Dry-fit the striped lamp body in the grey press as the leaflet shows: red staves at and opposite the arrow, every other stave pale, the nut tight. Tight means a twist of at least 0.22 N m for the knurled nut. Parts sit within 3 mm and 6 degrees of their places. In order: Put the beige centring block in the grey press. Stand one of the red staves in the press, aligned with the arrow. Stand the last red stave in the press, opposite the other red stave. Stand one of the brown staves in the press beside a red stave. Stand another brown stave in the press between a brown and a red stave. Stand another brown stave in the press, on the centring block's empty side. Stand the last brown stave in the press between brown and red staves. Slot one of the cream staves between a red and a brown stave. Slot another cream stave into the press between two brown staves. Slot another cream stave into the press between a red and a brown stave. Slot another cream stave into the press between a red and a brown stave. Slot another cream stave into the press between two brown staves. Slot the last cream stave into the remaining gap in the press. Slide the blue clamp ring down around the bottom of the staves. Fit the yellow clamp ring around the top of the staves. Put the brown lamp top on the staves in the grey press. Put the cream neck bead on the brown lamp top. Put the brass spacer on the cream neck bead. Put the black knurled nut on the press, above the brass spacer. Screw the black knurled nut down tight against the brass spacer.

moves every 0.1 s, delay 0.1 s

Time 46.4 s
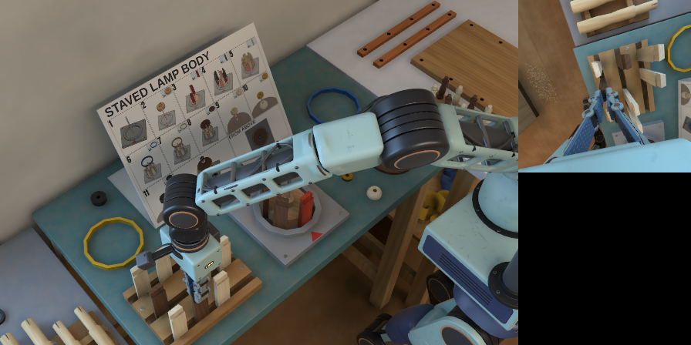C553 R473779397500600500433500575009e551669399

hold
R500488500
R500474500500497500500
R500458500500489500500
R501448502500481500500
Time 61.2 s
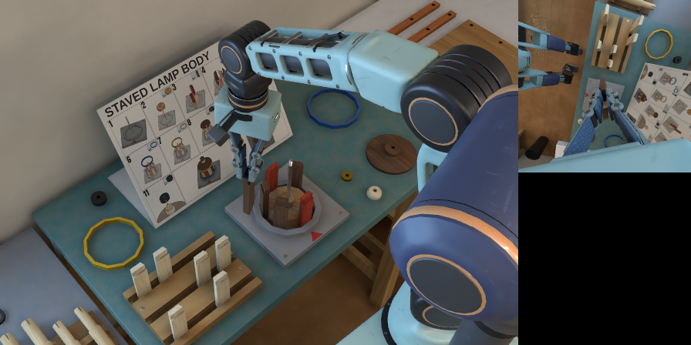C553 R498734435499600500405499530009e554630376

R546504538500488499500
R545511536501488499500
R541521534501488499500e485504514
R536530530501488500500e479507518
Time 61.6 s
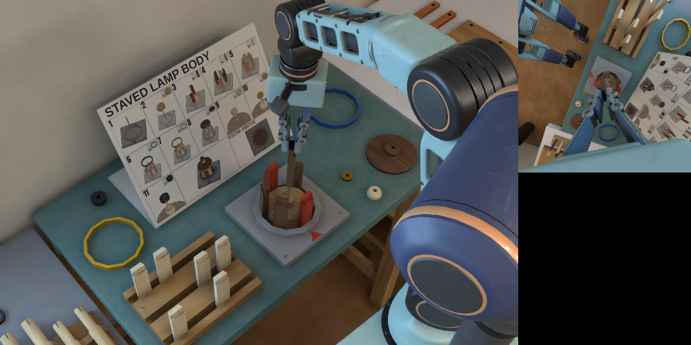C553 R518735451499600499401499512009e555631380

R527538523501489500500
R522545518501489499500
R515551512501489499500
R509552508501489500500
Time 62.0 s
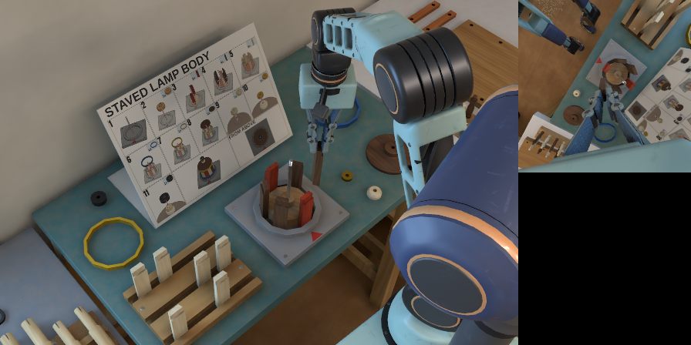C553 R532751462499600499400499495009e545635390

R505543504501491500500
R502530502501494500500
R500515500
hold
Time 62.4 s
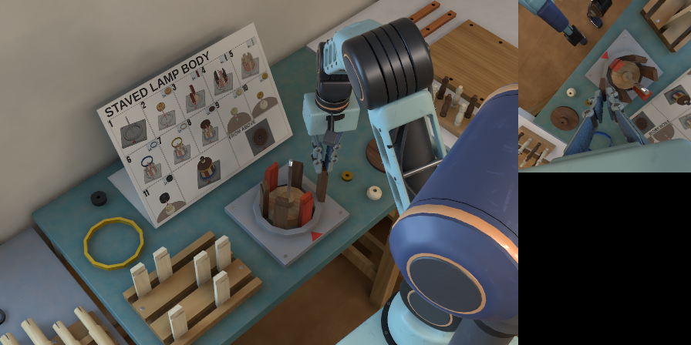C553 R535770465500600499402500482009e538641400

hold
hold
hold
R495500499500499500500
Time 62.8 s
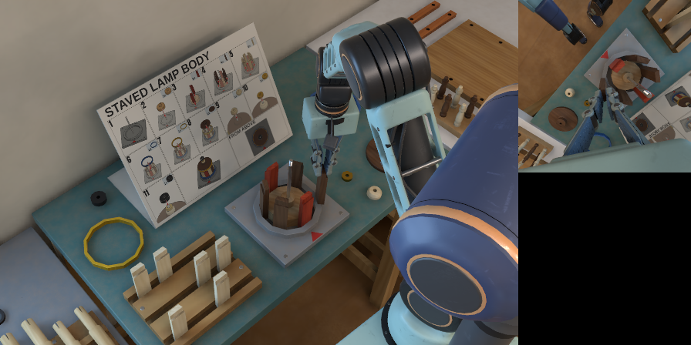C553 R534771465500600500402500481009e538641401

R490501498
R488501497500499500500
R490502498
R494503499
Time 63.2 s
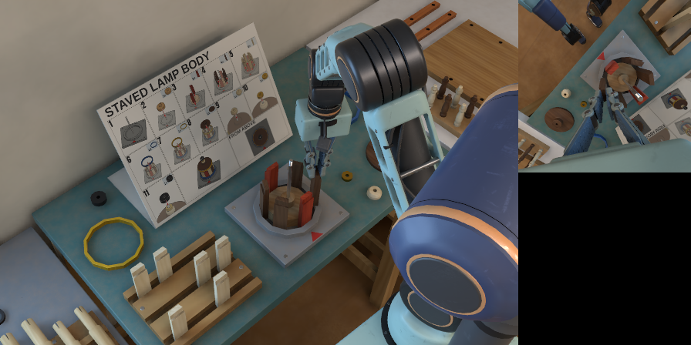C553 R530771464500600500402500480009e537641400

R498505500
R500508500
R501509500
R500508500
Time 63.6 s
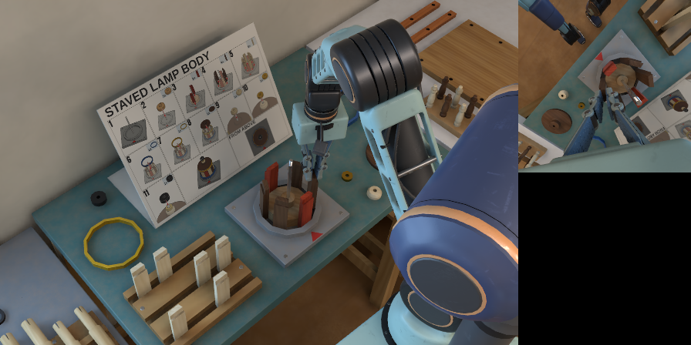C553 R530774464500600500402500480009e536642401

R500507500
hold
hold
R500501500500500500515
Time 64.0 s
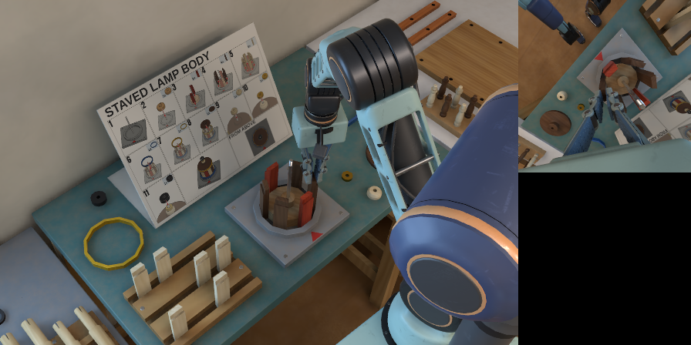C553 R530776464500600500402500480009e535643403

hold
hold
hold
hold
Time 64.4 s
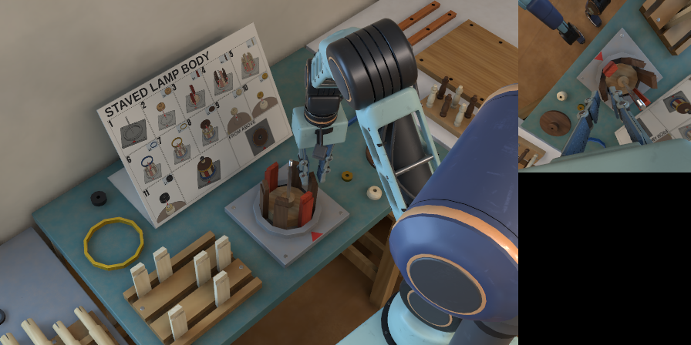C553 R530776464500600500402500480024e535643403

hold
R500491499500501500500
R500482497500502500500
R499481488500506500500
R498486477500512500500
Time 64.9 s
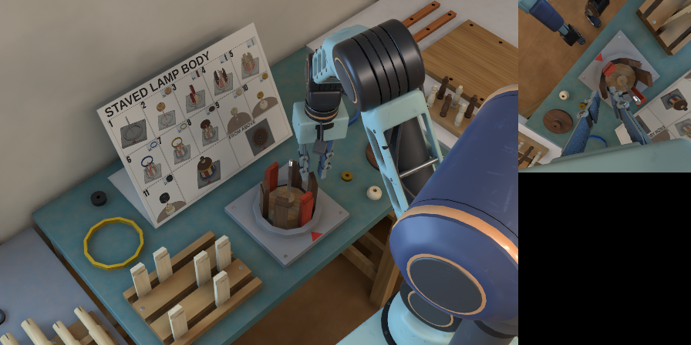C553 R530771462500600500401500484024e537640398

R493493466500516500500
R487498459499519500500
R479501461499520500500
R472503467500520500500
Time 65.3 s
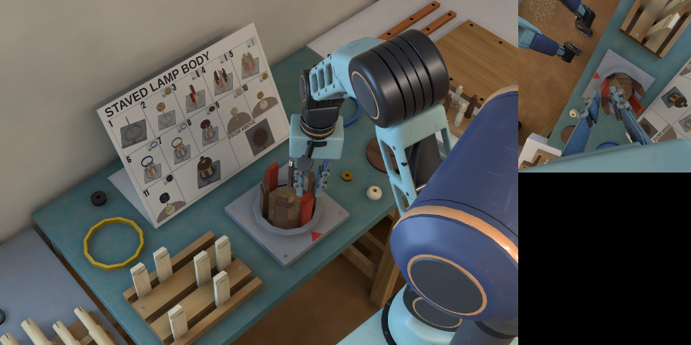C553 R524769446499600500401499511024e540636387

R462504472500521500500e484502481
R454504476499522500500
R449504480499523500500
R448504484499524500500
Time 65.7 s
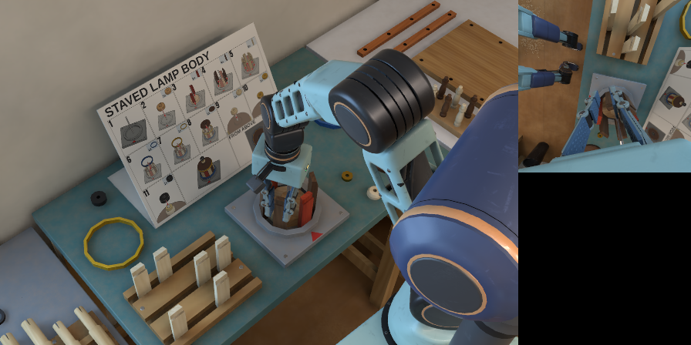C553 R505771435500600500410500543024e531638379

R449503483499524501500
R452503482500522501500
R464503484500517501500
R477502487500512501500
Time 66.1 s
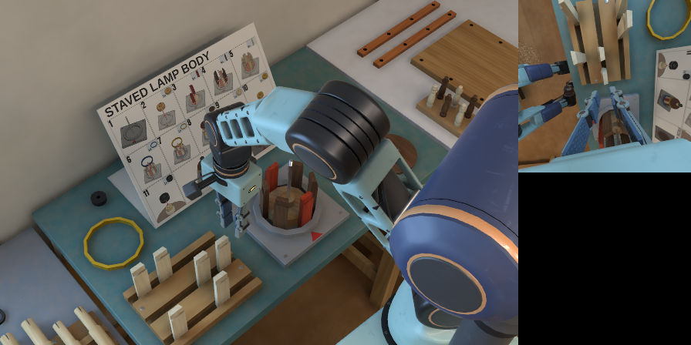C553 R487772428500600500426500568024e522642374

R489501493
R496500498500502501500
hold
hold
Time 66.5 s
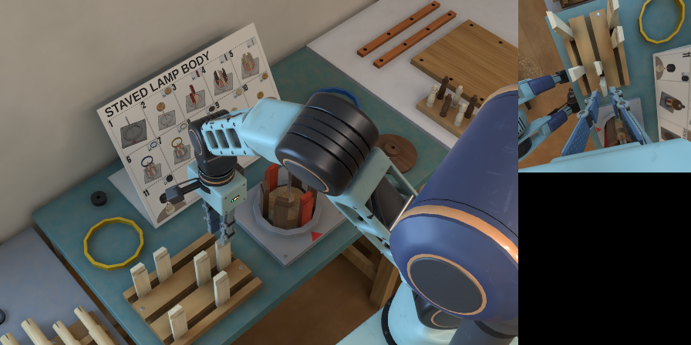C553 R483772426500600500432500574024e519644371

R501505500
R501510500
R501512501
R500512501
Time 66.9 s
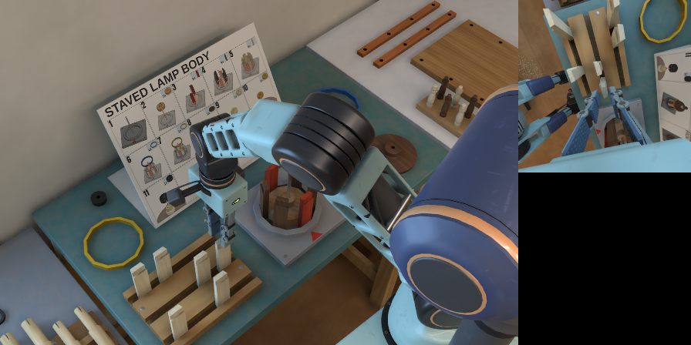C553 R483776426500600500432500574024e517645372

R500509500
R500506499
hold
hold
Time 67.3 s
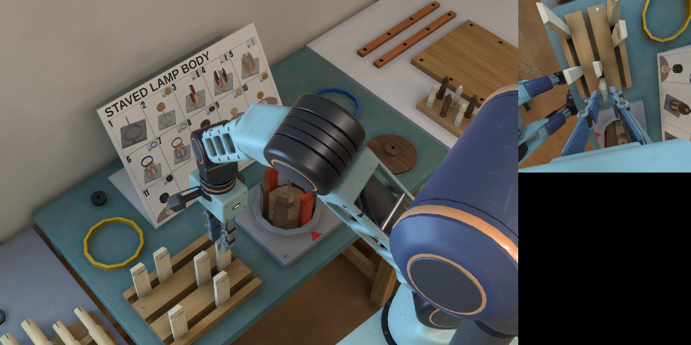C553 R483779426500600500432500573024e516647373

R500500500500500500476
hold
hold
hold
hold
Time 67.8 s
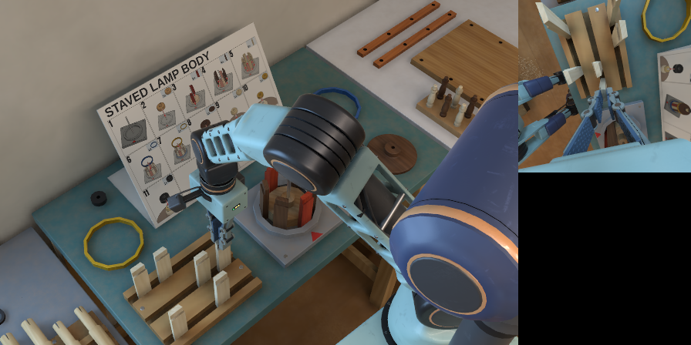C553 R483779426500600500432500573009e516647373

hold
hold
hold
R500491500
R502483501
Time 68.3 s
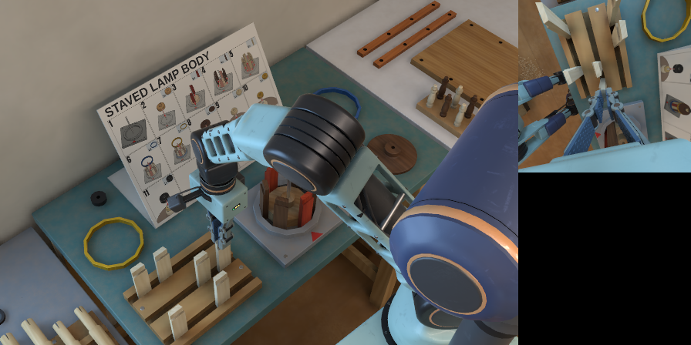C553 R483777426500600500432500573009e517646372

R511484505500498500500e511492497
R522490508500495500500
R538493510500491499500
R551493511500488499500
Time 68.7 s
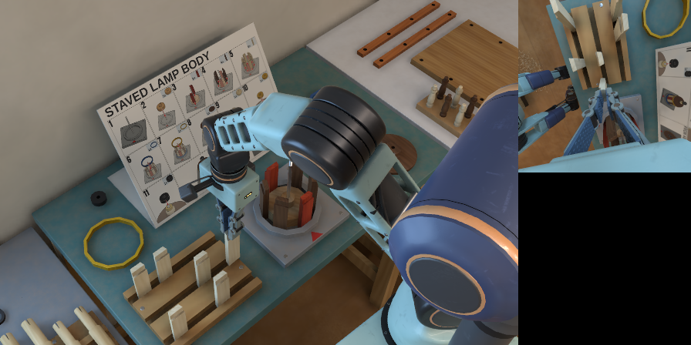C553 R492772429500600500427500568009e524641373

R557493510500487500500
R556494509500488500500
R551495511500489499500
R545495515500489498500
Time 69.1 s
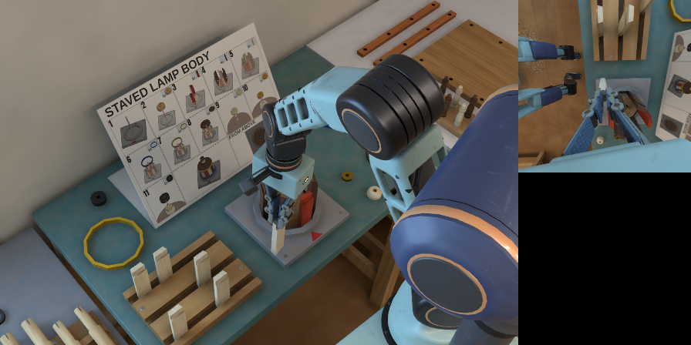C553 R514770432498600500417499555009e536635377

R539496523500489498500
R534498529500490499500
R526500536500491499500
R519502539501491499500
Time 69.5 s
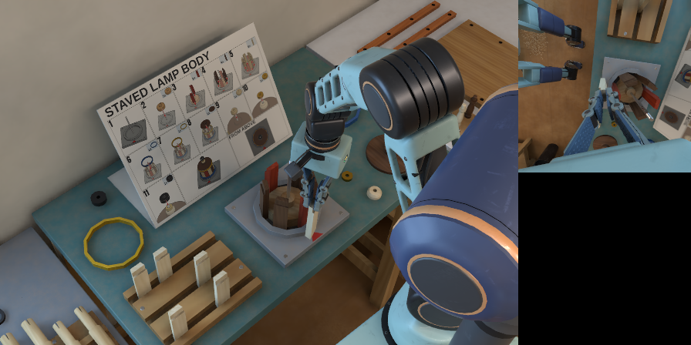C553 R530768443499600500409500541009e542634383

R511506532501492500500
R506508522501494500500
R502506511501497500500
hold
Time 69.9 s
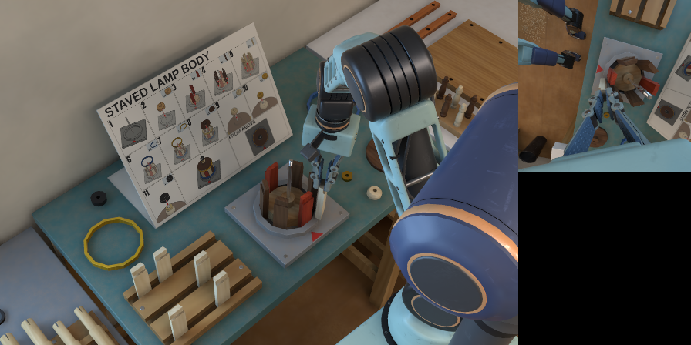C553 R534771455500600500405500531009e538638393

hold
hold
R494500501
R489500503
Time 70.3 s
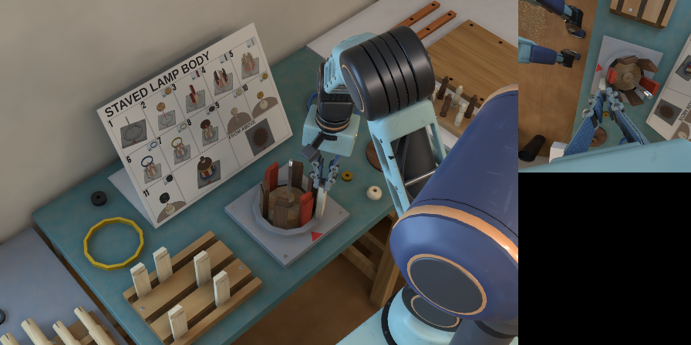C553 R534771456500600500405499531009e538638394

R488501503
R490502503
R495503502
R498505501
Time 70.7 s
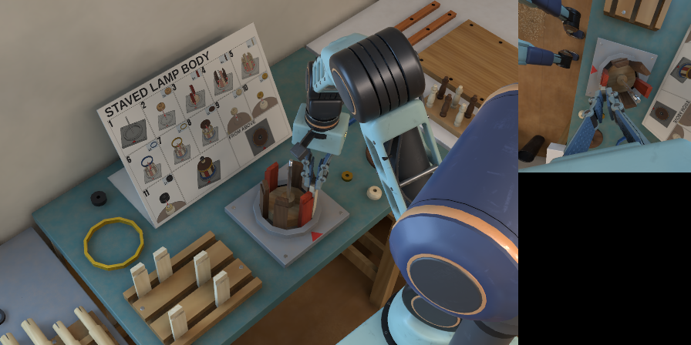C553 R529772457500600500405500531009e535640394

R500508500e494504503
R501509500
R501508500
R501506500
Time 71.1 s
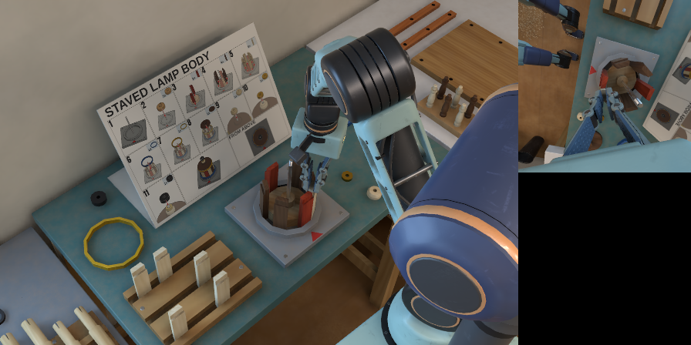C553 R529775457500600500405500531009e533641396

R500504500
hold
hold
R500500500500500500515
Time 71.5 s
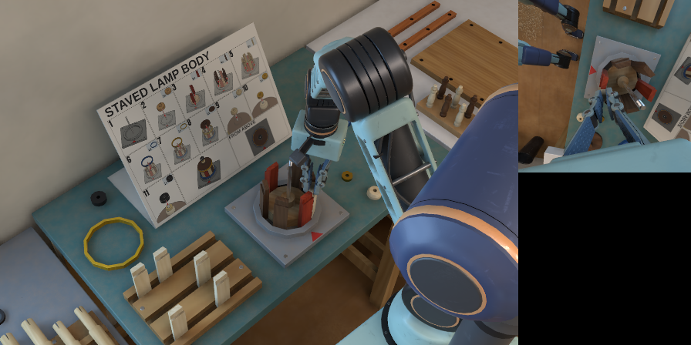C553 R529776457500600500405500531009e532642397

hold
hold
hold
hold
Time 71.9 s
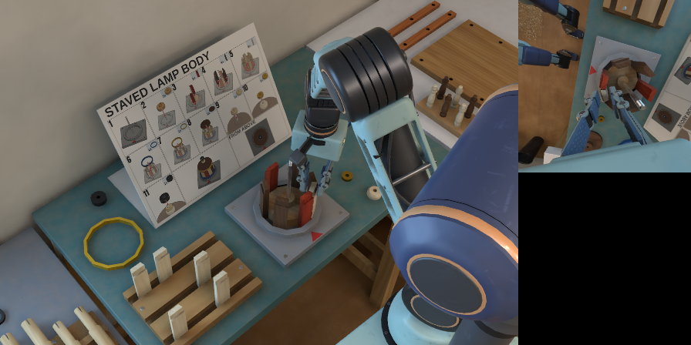C553 R529776457500600500405500531024e532642397

hold
R500490499
R499480497500501500500
R495477489500504500500
R489479480500506500500
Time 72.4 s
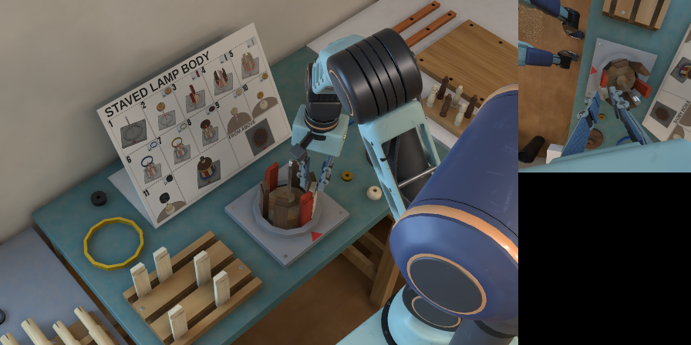C553 R529771456500600500405499533024e534640394

R481485469500508500500
R473492461499510500500
R466499461499511499500
R462503466499511499500
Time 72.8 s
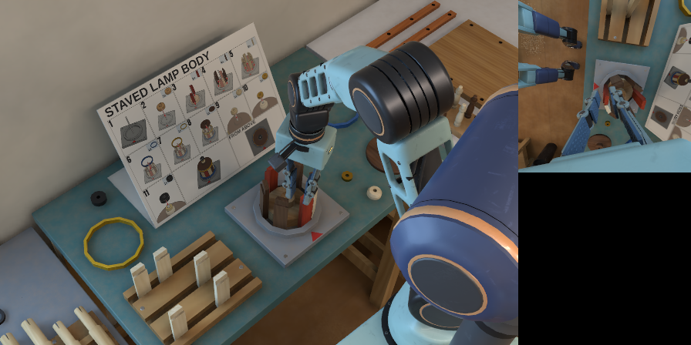C553 R520765442499600501411499545024e539635382

R455506470499511500500
R451507474499511501500e475509484
R448508476499511501500
R446509478500512501500
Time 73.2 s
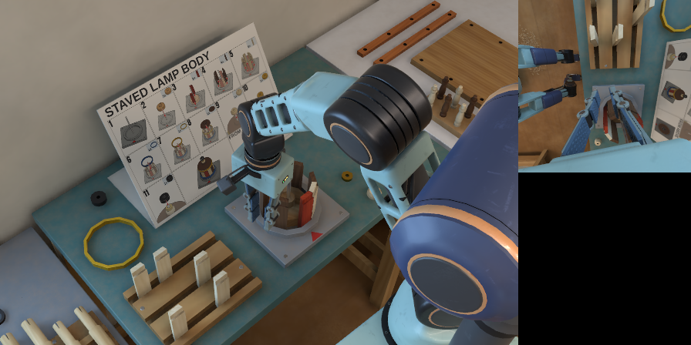C553 R500768429500600500419500559024e532637374

R446509478500512501500
R449508478500511501500
R461506481500508501500
R475505486499506501500
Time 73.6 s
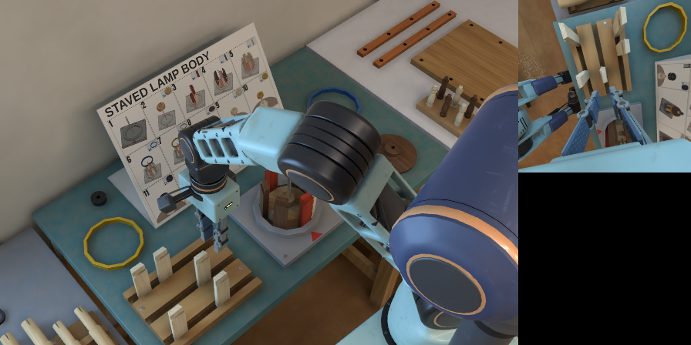C553 R476772418501600500431500573024e518645366

R488502493
hold
hold
R500500500
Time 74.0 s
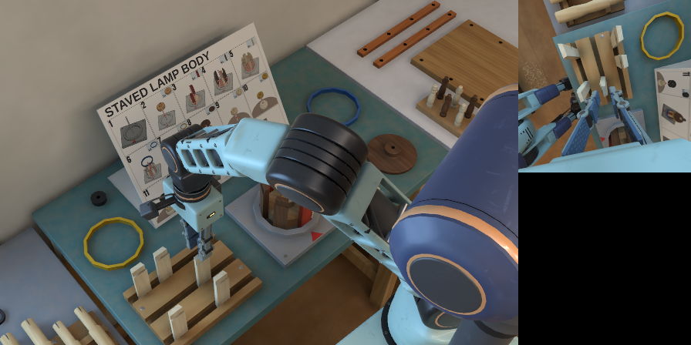C553 R473772417500600500433500575024e516646365

R500501500
R500505500
R500509500
R500512501
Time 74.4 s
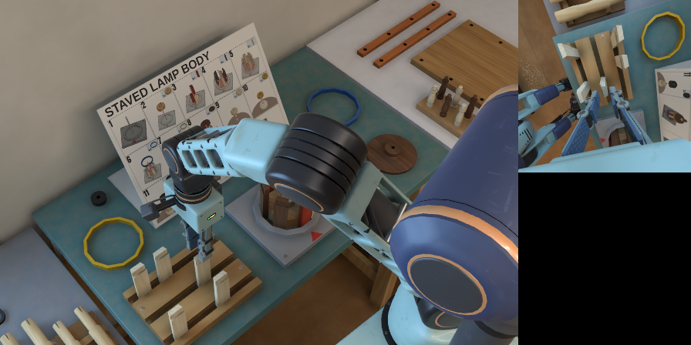C553 R473774416500600499433500574024e515647366

R501512501
R500509500501499500500
R500506499
R500503499500500500500
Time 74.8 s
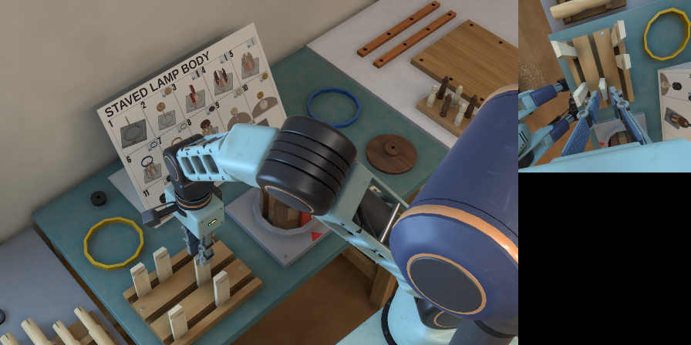C553 R473778417500600500433500574024e513648366

hold
hold
R500500500500500500476
hold
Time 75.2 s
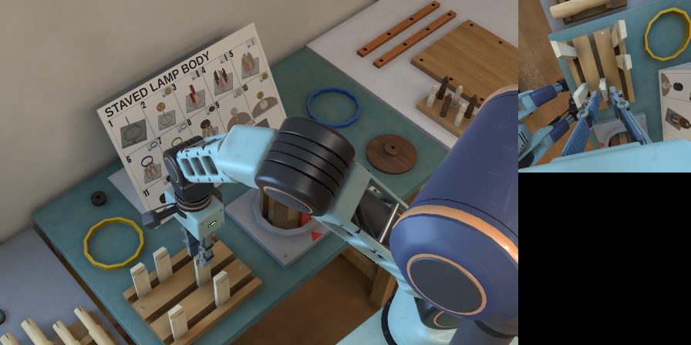C553 R473779416500600500433500574024e513649366

hold
hold
hold
hold
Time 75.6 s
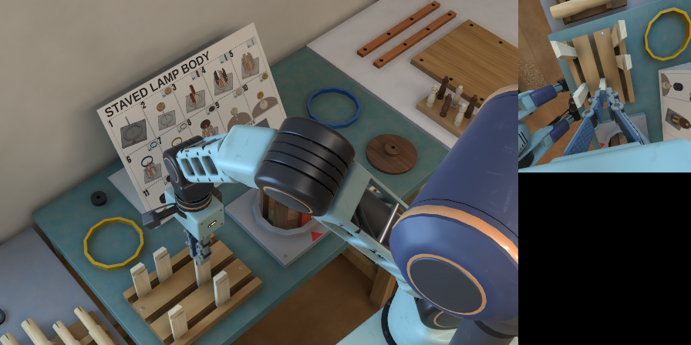C553 R473779417500600500433500574009e513649366

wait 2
R500488501
R500476502500498500500
R499469508500493500500
R497470518500487500500
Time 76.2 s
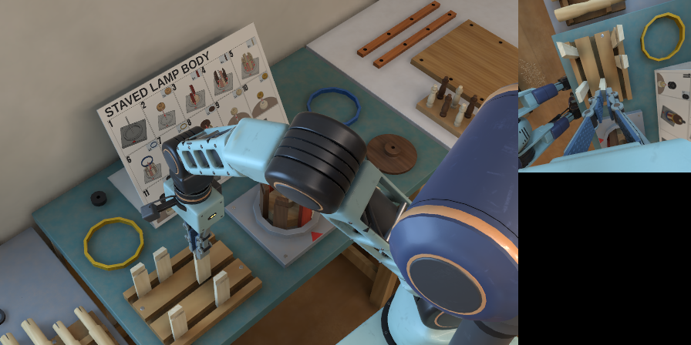C553 R473772417499600500431500572009e516646366

R497478535500482499500
R499488549500479499500
R504497556500478500500
R510502558500477501500e492511536
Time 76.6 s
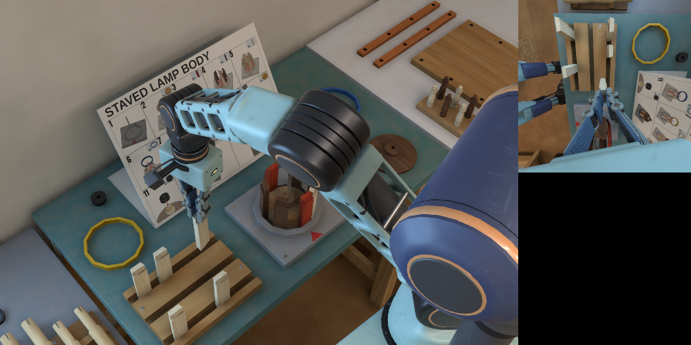C553 R472764434501600500413501550009e517646374

R518504558500476501500e496511537
R524505555501476501500
R530505552501476501500
R535504548501477500500
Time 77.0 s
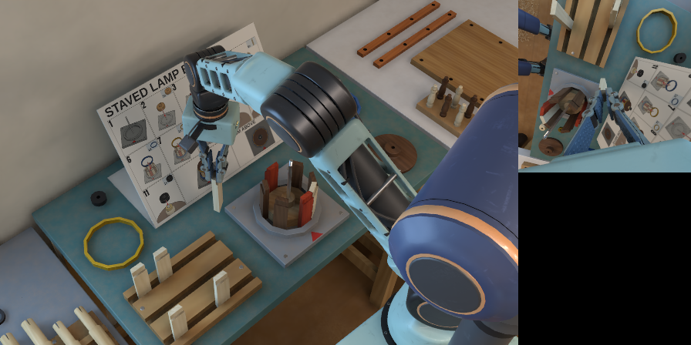C553 R482766461500600499401500512009e516651394

R541504545501477500500
R545504540501476500500
R549504534501476500500
R551505527500477500500
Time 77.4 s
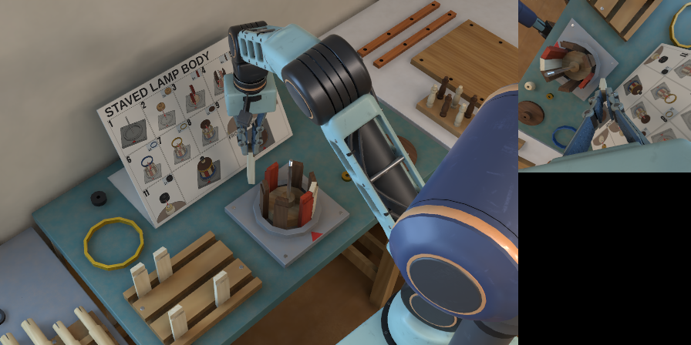C553 R501768479500600500403500476009e524652408

R553504517500478500500
R552504506501479500500e523491508
R545504490501480500500
R536503479500482499500
